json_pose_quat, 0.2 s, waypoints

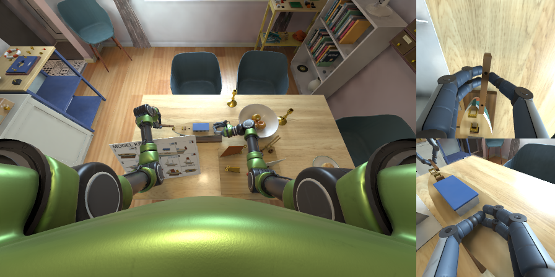R 556 -49 893, 55 67 -49, 77 -64 0, 0, tips 0 -9 144, 12 4 146, -12 -2 141. L 572 340 887, -7 0 -100, 100 -5 -7, 6, tips 0 11 145, 12 -12 146, -12 -12 146. Base. Head 0 66. Camera 90 3 1732, 41 0 -91, 0 -100 0
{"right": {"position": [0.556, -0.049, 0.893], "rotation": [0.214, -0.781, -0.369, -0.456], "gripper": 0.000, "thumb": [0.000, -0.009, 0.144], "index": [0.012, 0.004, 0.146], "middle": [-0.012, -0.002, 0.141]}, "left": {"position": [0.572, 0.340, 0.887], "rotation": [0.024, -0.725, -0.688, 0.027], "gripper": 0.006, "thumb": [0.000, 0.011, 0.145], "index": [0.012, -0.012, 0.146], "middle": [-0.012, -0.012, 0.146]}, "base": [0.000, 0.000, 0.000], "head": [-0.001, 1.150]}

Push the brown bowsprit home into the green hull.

{"right": {"position": [0.554, -0.052, 0.883], "rotation": [0.212, -0.785, -0.369, -0.450], "thumb": [0.000, -0.007, 0.144], "middle": [-0.012, 0.009, 0.146]}, "left": {"position": [0.566, 0.340, 0.886], "rotation": [0.024, -0.719, -0.694, 0.028], "gripper": 0.000, "thumb": [0.000, -0.019, 0.126], "index": [0.012, 0.015, 0.131], "middle": [-0.012, 0.014, 0.132]}}
